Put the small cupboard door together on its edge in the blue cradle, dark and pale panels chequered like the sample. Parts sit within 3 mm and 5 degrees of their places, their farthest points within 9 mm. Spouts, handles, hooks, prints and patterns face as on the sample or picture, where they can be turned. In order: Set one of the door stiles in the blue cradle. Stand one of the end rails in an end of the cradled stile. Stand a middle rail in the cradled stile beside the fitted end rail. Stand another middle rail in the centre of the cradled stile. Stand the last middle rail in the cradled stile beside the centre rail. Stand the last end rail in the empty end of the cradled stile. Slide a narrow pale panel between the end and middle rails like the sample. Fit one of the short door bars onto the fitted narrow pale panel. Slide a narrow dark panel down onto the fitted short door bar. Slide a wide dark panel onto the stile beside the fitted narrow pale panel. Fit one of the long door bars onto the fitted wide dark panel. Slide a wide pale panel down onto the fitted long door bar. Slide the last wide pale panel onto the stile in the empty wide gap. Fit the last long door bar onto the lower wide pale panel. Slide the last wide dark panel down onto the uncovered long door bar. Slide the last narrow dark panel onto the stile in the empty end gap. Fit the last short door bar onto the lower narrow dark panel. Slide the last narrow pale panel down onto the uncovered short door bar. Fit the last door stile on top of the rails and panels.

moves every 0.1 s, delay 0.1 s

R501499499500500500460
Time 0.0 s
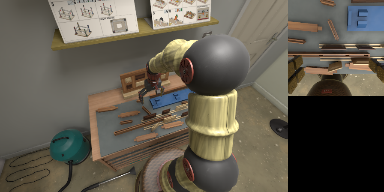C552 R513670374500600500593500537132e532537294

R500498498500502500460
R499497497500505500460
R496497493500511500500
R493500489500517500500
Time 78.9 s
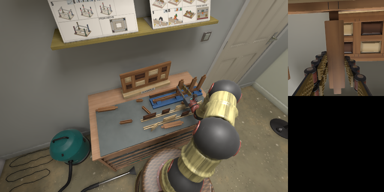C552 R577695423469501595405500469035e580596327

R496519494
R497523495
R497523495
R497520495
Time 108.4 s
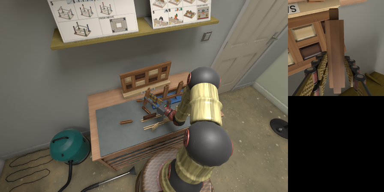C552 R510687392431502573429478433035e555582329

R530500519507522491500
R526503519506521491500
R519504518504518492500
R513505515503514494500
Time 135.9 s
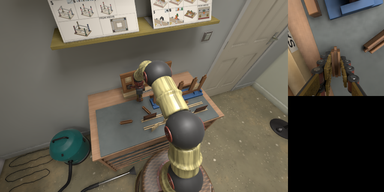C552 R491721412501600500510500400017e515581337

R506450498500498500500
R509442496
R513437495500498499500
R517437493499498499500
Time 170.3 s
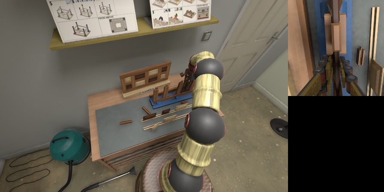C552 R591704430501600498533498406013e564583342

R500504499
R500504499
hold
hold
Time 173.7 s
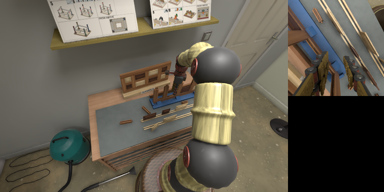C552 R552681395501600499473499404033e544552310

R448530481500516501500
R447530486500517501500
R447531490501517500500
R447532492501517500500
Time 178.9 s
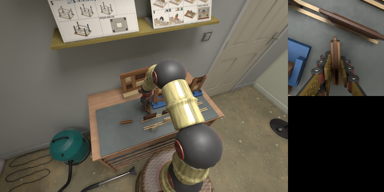C552 R506723387501600499428500431017e522572326

R513454500500489500500
R519448499499487499500
R527446501499486499500
R535449501499485499500
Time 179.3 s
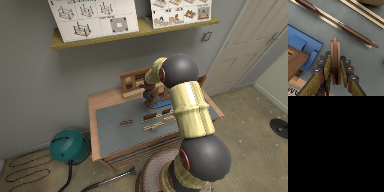C552 R511704387501600499440500420017e526561317

R543455503499484499500
R549460504499484498500
R554466506498484498500
R557470508499484498500
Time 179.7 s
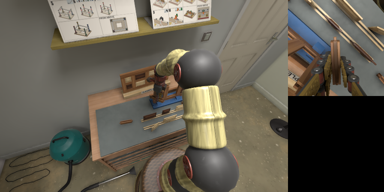C552 R531685389502600499462500408017e536551308

R558474513499484498500
R557474518500484498500
R555475523500484498500
R553476527500484498500
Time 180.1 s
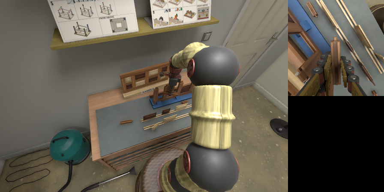C552 R554675397503600499484500401017e544549308

R550477532499484498500
R547478537500484498500
R545480540500485499500
R543484541501485499500
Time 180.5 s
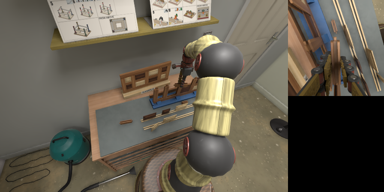C552 R572667409505600499504499400017e549552315

R538492539501485499500
R533500535501486498500
R526506527501488498500
R519509521501491499500
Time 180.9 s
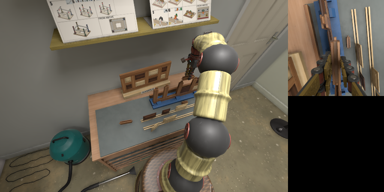C552 R588666426505600500526499404017e558562329

R512509512501494499500
R506508505501496499500
R501503501
R499500499
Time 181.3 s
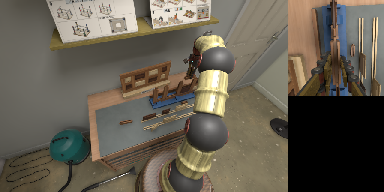C552 R591670430506600501533499405017e560565333

hold
hold
hold
hold
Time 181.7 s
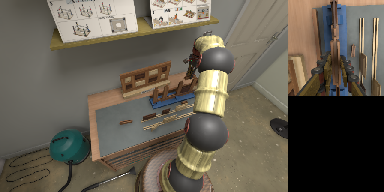C552 R591670430506600502533500405017e560566333

R499497498
R498497498
hold
Re499511501
hold
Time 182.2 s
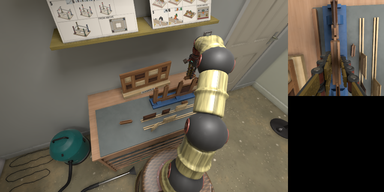C552 R591670430506600502533500405017e560566333

hold
R499501498
R499505498
R500508498500499501500
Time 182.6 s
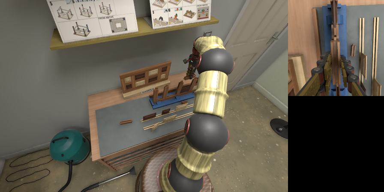C552 R591671430506600502532500405017e560567333

R500507499
R500507499500500500500
R499507498
R499506498
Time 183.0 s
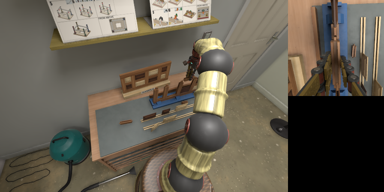C552 R591674430505600501533500406017e560568334

R499503498
R499501498
R498500498
R498500498
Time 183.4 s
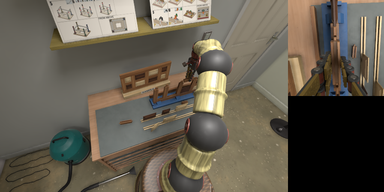C552 R591676430506600501533499406017e560569334

R498501498
R499503498
R499505498
hold
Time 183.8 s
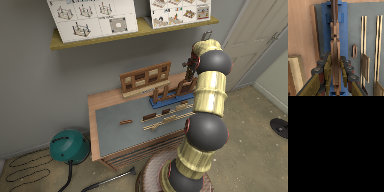C552 R591678430506600502533500406017e560569334

hold
Re501510504
hold
hold
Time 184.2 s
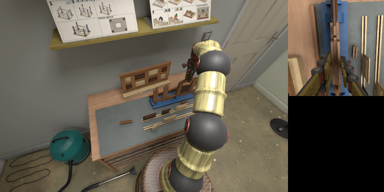C552 R591679430506600501533499406017e560570335

R500503498500500501500
R500507499499500502500
R500510499499500502500
R500512499
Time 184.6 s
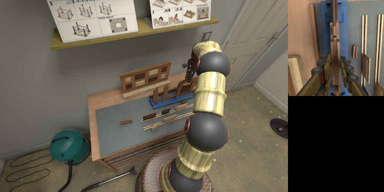C552 R591680430504600501533500406017e561571336

R500516498500500501500
R500522498
R500525498500500502500
R500525499500500502500
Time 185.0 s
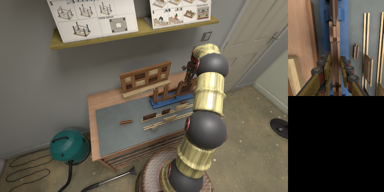C552 R591687430502600500533499406017e562574338

R500520499
R500515498500500501500
R500509498
R500506498
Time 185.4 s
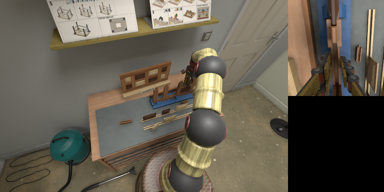C552 R591696430500600499533499405017e564579340

R499506499
R499506499
hold
hold
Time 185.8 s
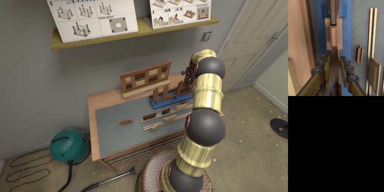C552 R591699430500600500533500405017e564580341

hold
R500501498499500500514
hold
hold
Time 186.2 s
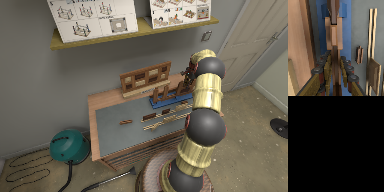C552 R591699431501600499533499405017e564580341

R500501498500500501500
hold
hold
R499496499
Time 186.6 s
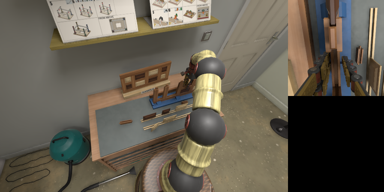C552 R591700430500600499533499405032e564581341

hold
R499496498
R499492499
R500486499
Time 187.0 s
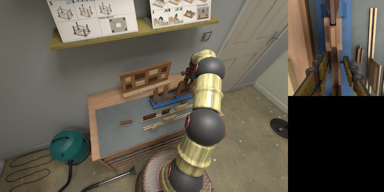C552 R591699430500600499533499405032e564580341

R500475499
R499465498
R499453497
R498446494
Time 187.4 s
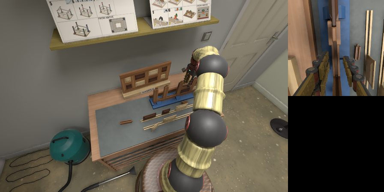C552 R591689430500600499533499405032e563576338

R496446488
R494453480
R491469470
R488485462
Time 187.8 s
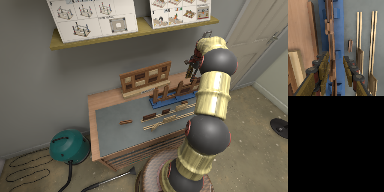C552 R589669425500600500533500406032e561565331

R485506456
R485522454500500500500
R485537455
R487544459
